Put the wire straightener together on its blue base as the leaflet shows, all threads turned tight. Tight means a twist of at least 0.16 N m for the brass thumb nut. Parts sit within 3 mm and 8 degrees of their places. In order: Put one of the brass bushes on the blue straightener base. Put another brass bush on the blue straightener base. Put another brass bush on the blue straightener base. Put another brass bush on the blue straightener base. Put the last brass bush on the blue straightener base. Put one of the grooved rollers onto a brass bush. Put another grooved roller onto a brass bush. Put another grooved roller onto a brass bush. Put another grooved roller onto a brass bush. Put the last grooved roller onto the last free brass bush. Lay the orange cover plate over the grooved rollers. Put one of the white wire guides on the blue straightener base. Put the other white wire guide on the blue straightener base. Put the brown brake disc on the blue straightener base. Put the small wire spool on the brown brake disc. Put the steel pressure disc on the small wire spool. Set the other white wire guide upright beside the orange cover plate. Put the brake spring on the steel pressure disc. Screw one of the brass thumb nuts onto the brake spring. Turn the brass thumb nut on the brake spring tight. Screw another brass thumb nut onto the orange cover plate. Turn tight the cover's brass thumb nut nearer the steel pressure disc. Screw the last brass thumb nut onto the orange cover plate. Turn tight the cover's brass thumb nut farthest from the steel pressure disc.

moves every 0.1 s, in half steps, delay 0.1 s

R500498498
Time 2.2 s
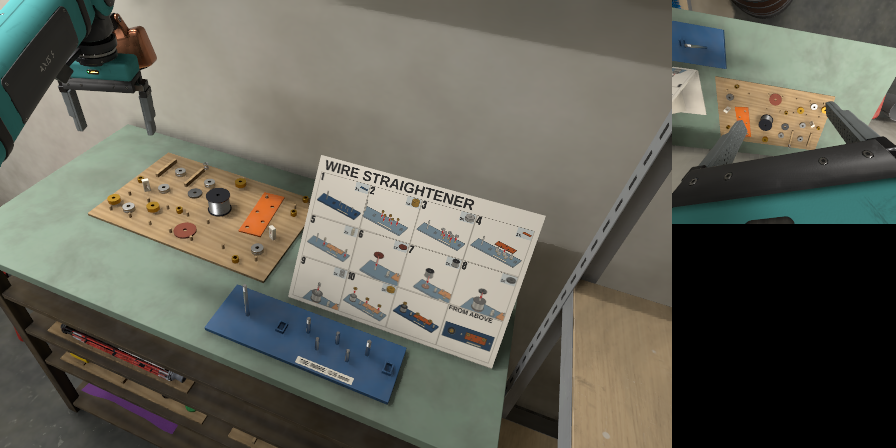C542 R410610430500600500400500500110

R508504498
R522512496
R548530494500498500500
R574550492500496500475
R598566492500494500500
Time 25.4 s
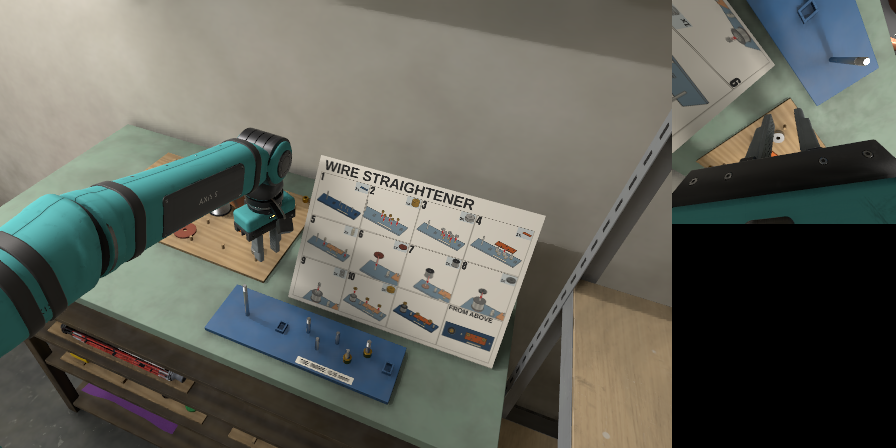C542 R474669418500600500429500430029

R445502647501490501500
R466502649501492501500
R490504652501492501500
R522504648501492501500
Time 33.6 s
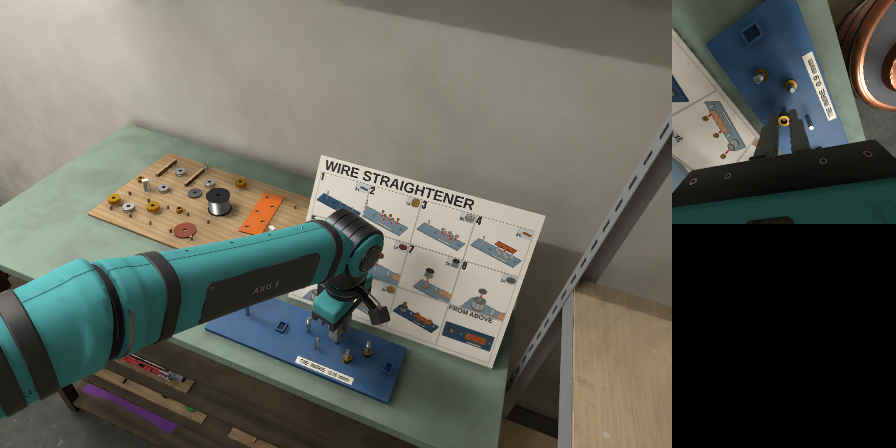C542 R513679376500600500440500420015

R499512498
R497512500
R497512500
R499512498
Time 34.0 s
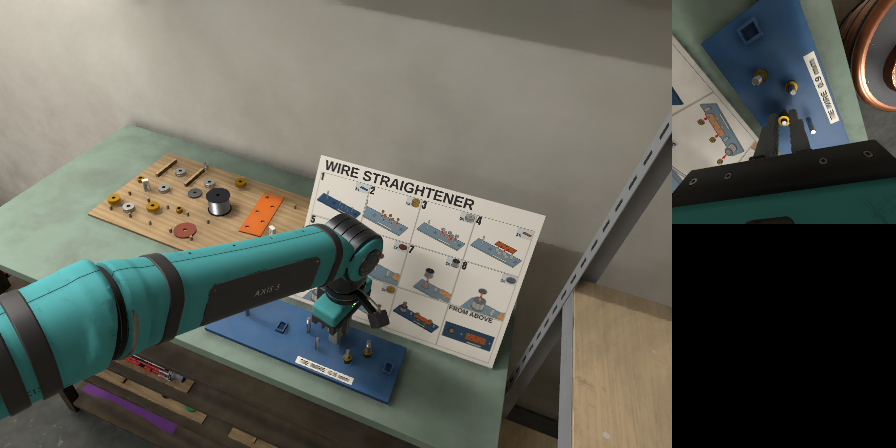C542 R513681376500600500440500420015

R499512498
R499512498
R499512498
R499510498
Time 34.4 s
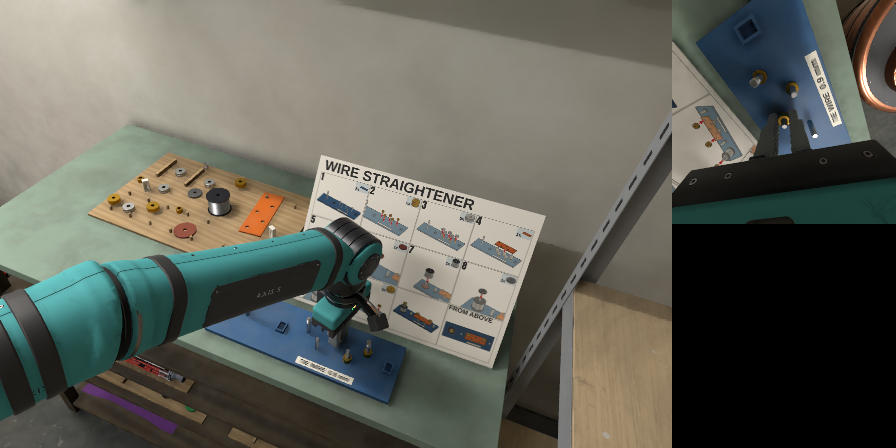C542 R513684376500600500440500420015

R499508498
hold
R499502498
R499500498500500500510
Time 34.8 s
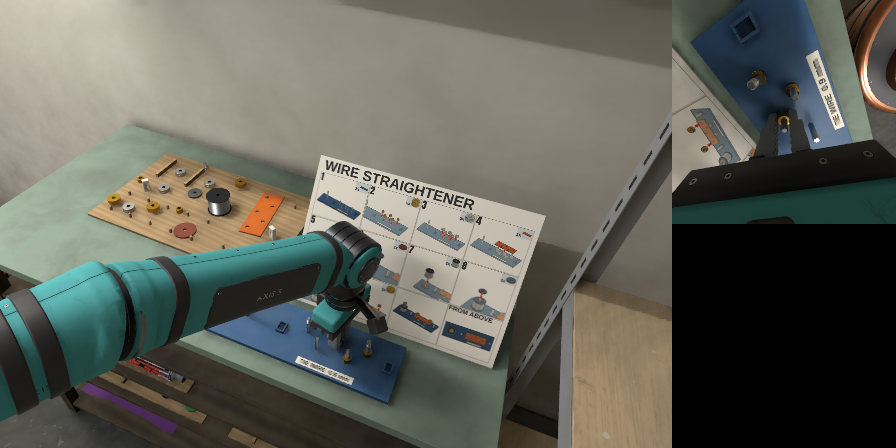C542 R513685376500600500440500420015

R499498498500500500508
hold
hold
hold
hold
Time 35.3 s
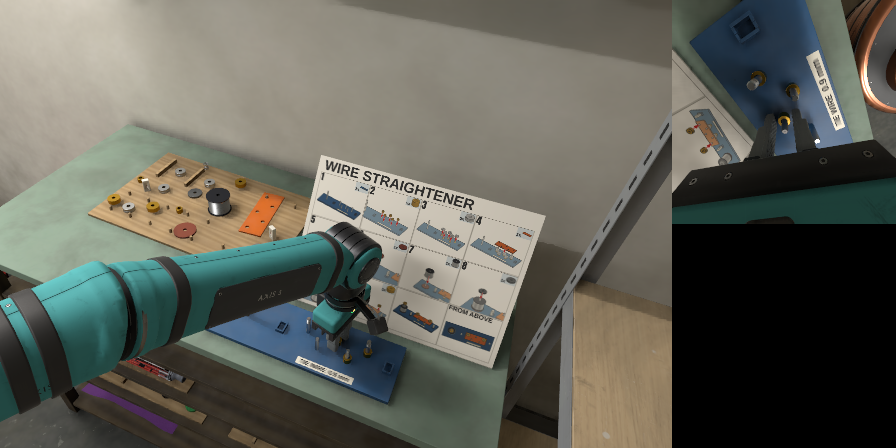C542 R513686376500600500440500420023

R498470497
R496446501
R484426509
R469428526
R443440550
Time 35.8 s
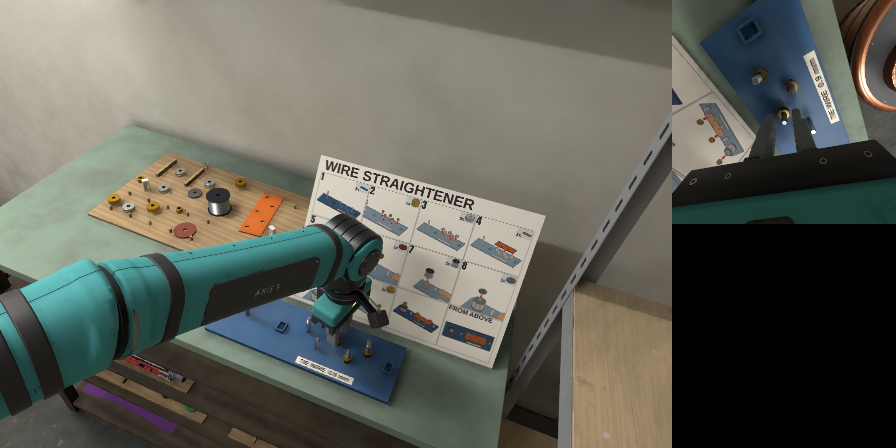C542 R513680376500600500440500420023

R417456575500500500503
R397474593
R387486600
R384496602
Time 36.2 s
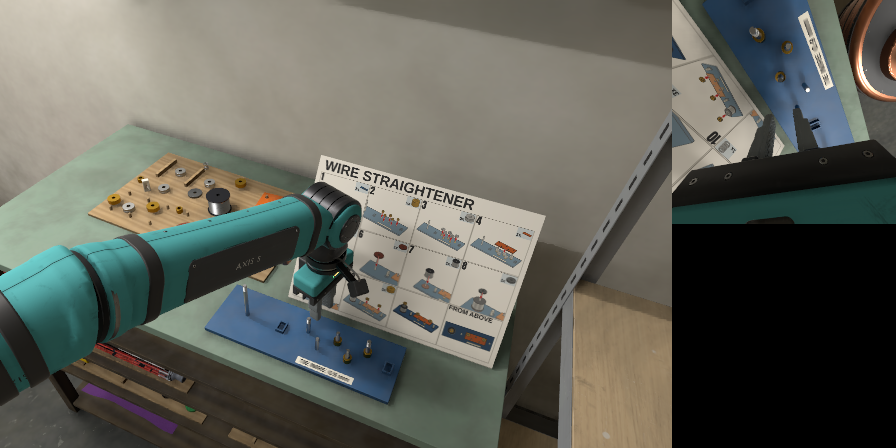C542 R502672386500600500440500420026

R383500603501500502503
R382502606
R382504606
R382504606
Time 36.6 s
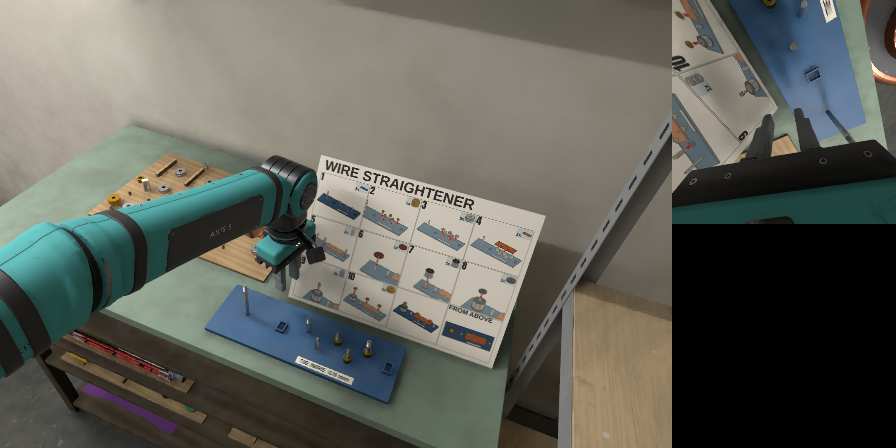C542 R485672402500600499440500420029

R381504605
R379504606
R379504606
R382504606
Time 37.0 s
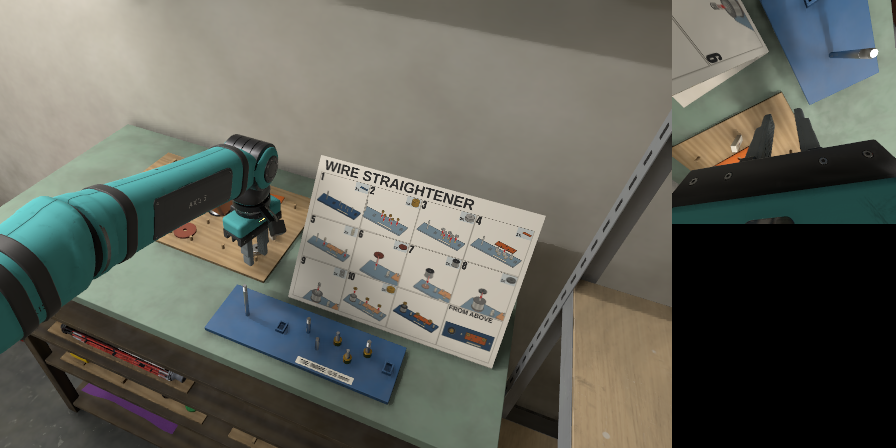C542 R468673418500600499440500420029

R382506606
R382506606
R382506606
R382504606
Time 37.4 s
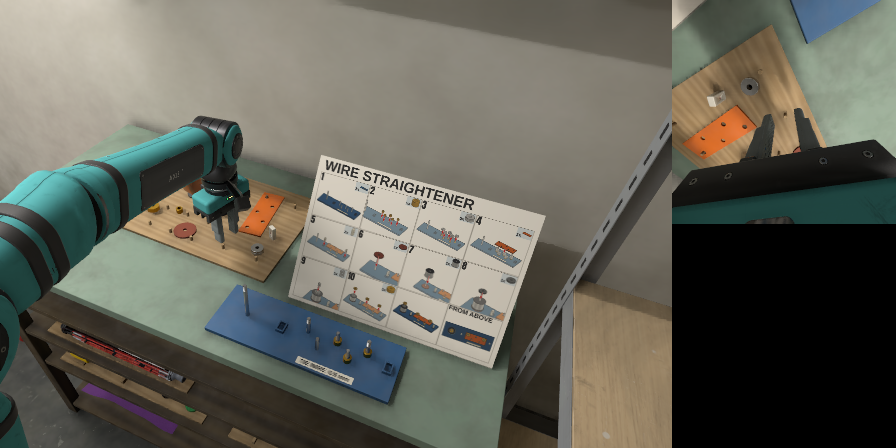C542 R450674435500600499440500420029

R382506606
R385510604
R390514600
R403520588
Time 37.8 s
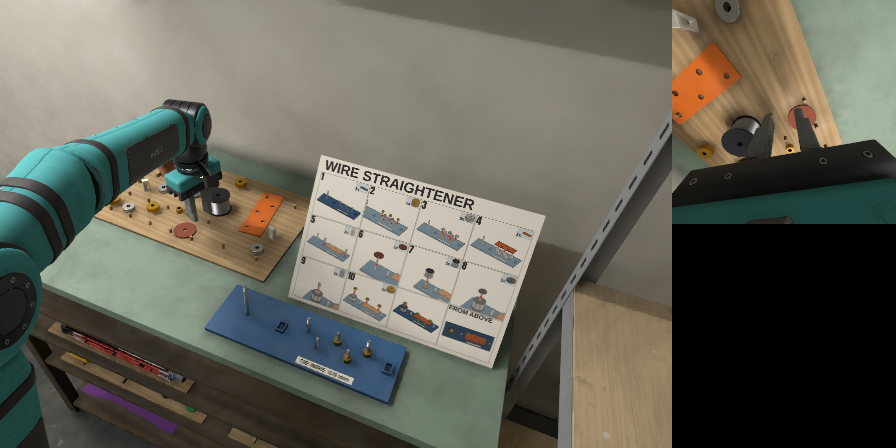C542 R432675451500600500440500420029

R418524574
R441528552
R461526532
R479520516
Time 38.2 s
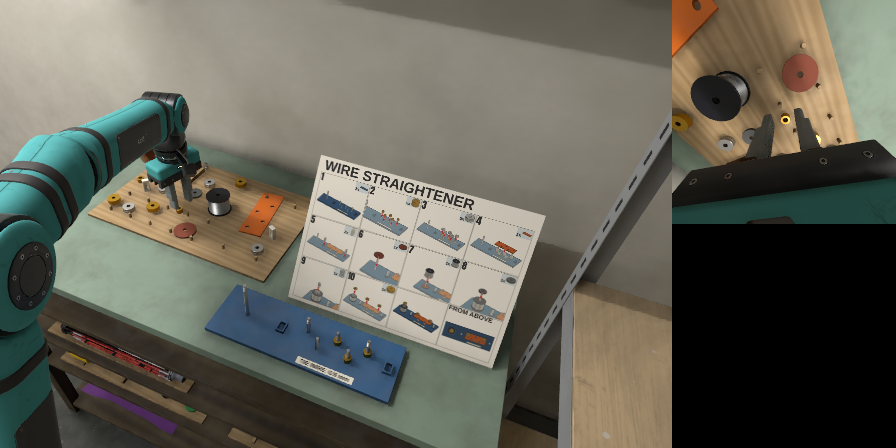C542 R419679463500600500440500420029

hold
hold
hold
hold
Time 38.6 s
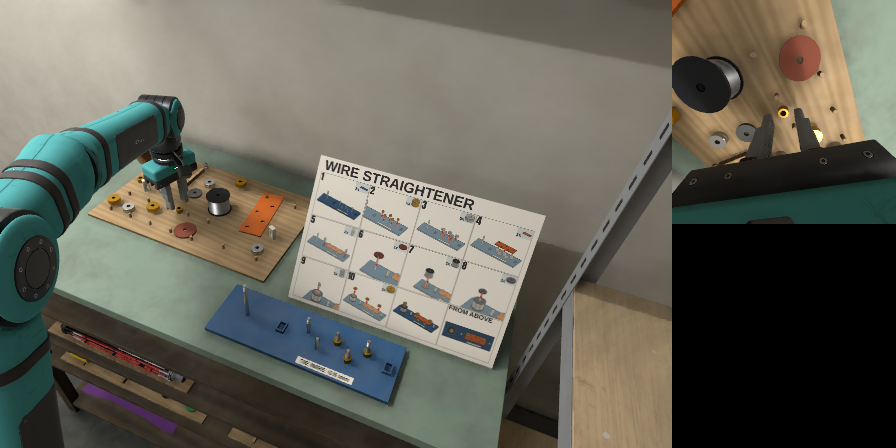C542 R416681465500600500440500420029

hold
R500512500
R500524500
R500532500
R502528499
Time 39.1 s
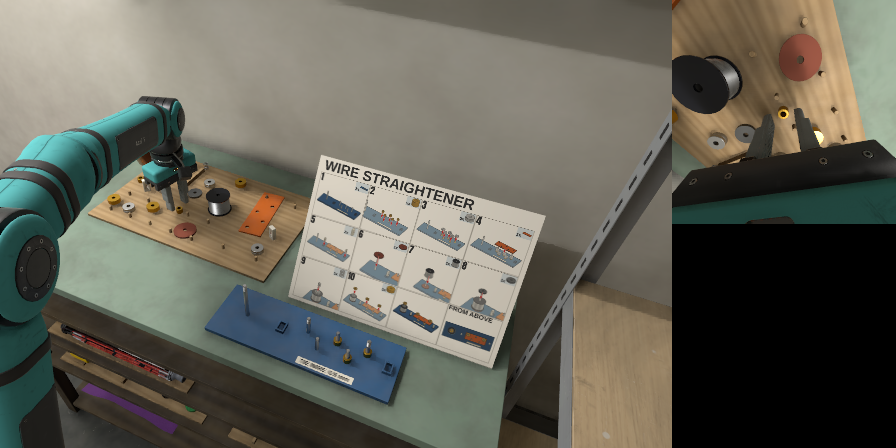C542 R416683466500600500440500420029

hold
hold
hold
R499498498
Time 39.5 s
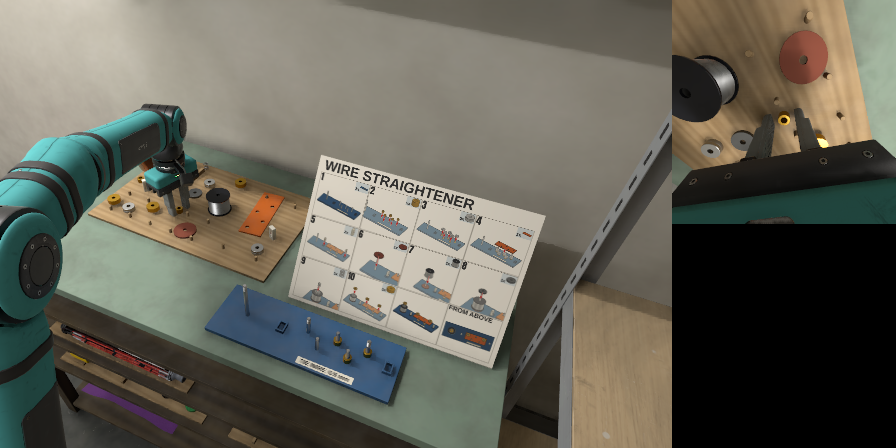C542 R417687466500600500440500420029

R499498498500500500479
hold
hold
hold
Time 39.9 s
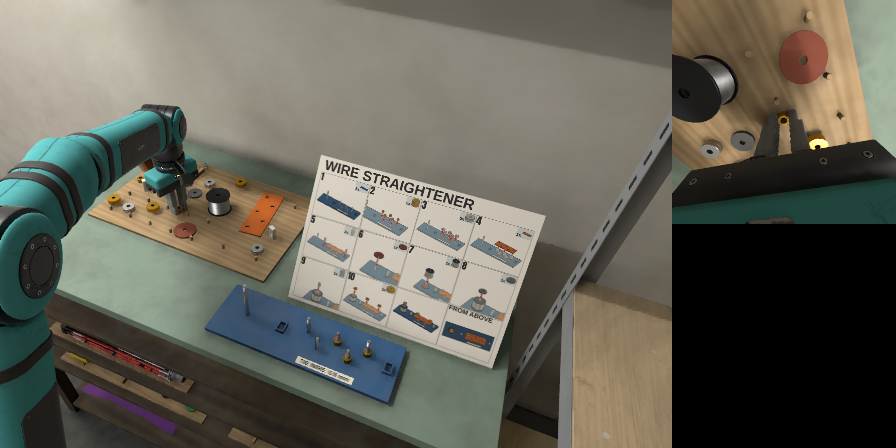C542 R416687466500600500440500420014

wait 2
R506478491
R516458481
R541444454
R566446428
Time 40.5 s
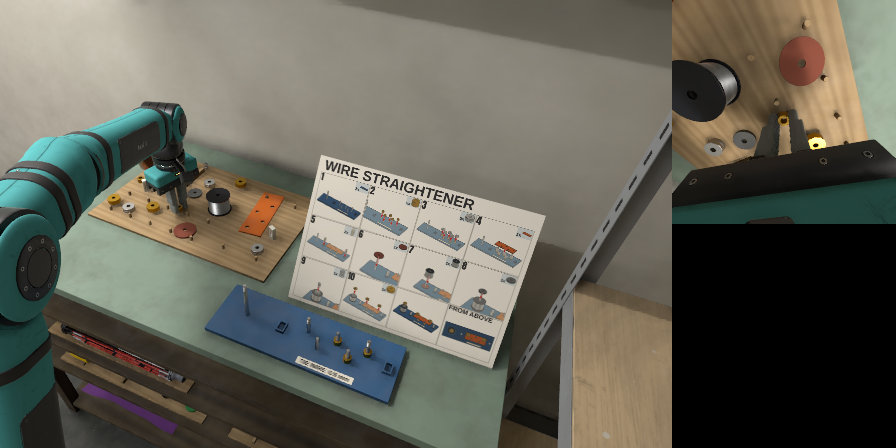C542 R418684464500600500440500420014

R587456407
R598466394
R603476387
R604484386
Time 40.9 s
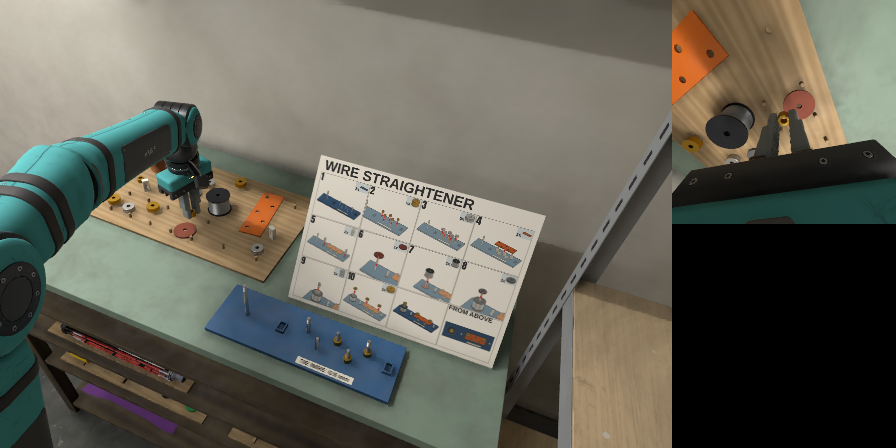C542 R430677451499600500440500420014

R604486386
R606488385
R606488385
R605488383
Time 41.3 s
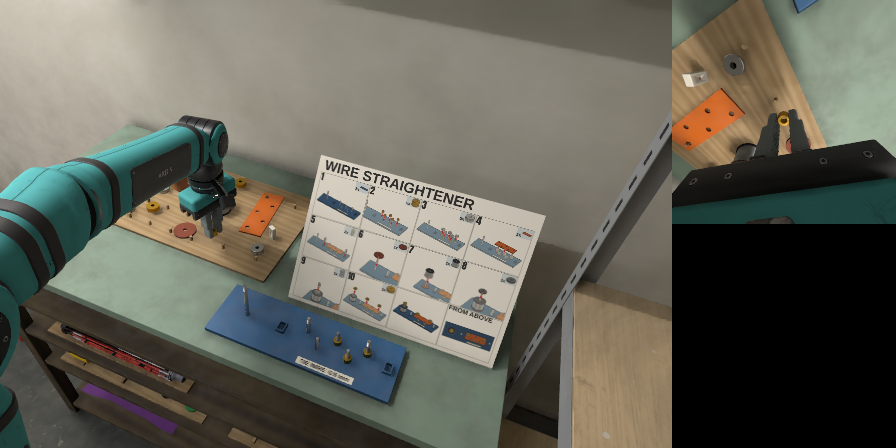C542 R446675434499600500440500420014

R605488383
R605488383
R606488385
R606488385
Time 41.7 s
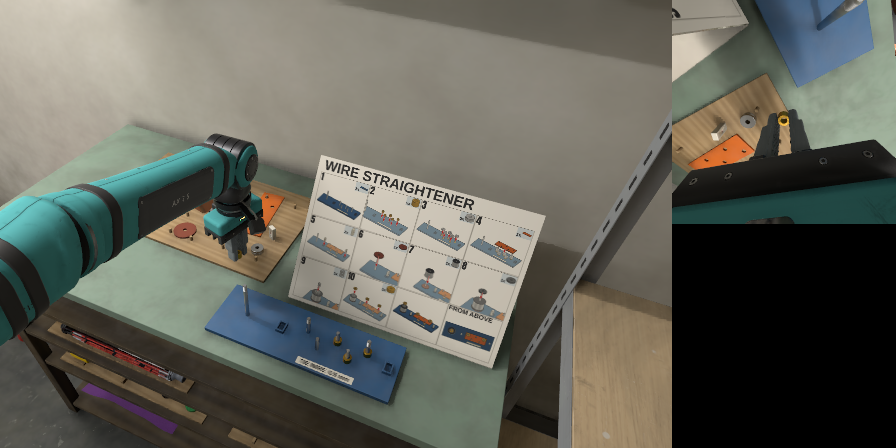C542 R462674416499600500440500420014

R606488385
R606486385
R606488385
R606490385
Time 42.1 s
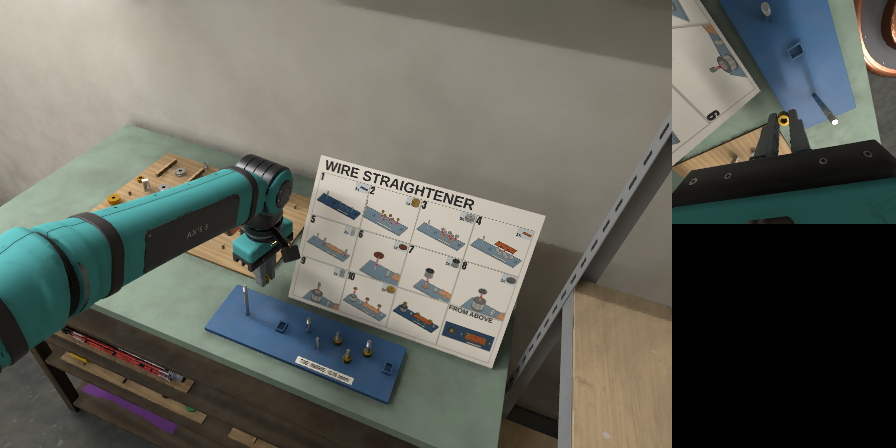C542 R478672399499600500440500420014

R604494386
R599498389
R588504401
R574512419
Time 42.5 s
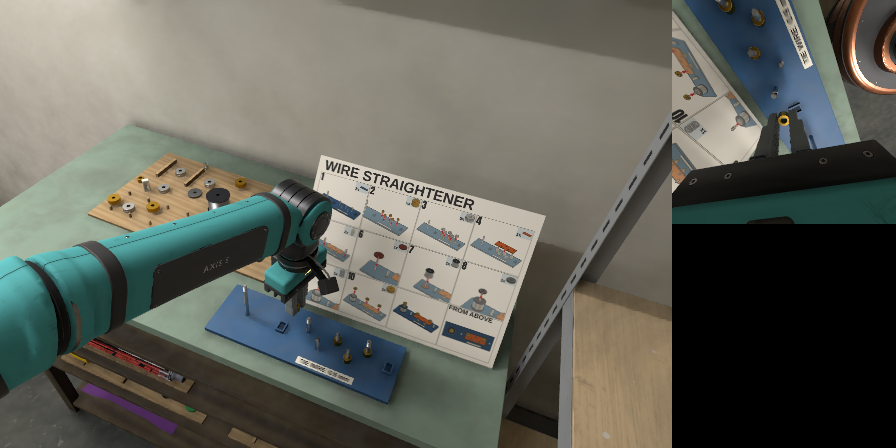C542 R494672382499600501440500420014

R554518442
R534522462
R519516478
hold
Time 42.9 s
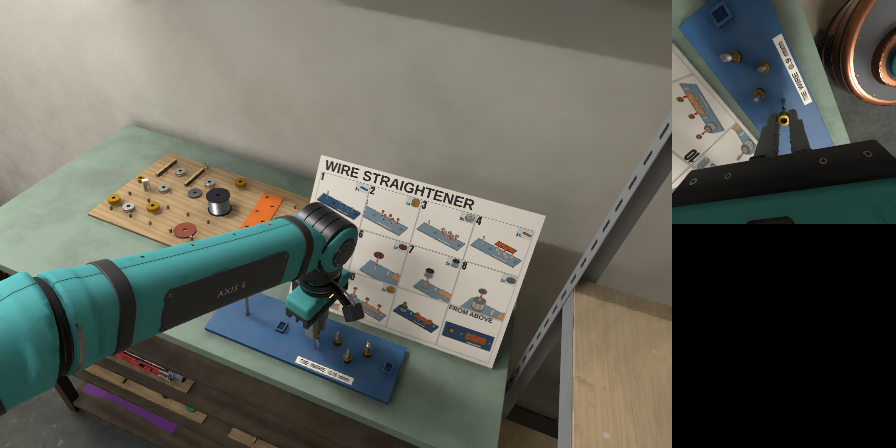C542 R502675373499600500440500420014

hold
hold
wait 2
R497500500
R496502498
